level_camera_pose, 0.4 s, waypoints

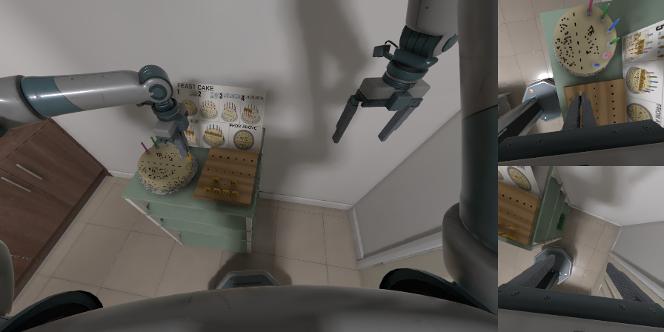R 322 379 381, 0 100 -1, 100 0 6, 128. L -229 506 431, 1 100 0, 16 0 99, 5. Base. Camera 711, 0 81 59, 100 0 0
R581595345500600499600500506128 L443627358501600500516500599005 B500500500

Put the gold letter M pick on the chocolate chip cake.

L399633367500600500516500599000
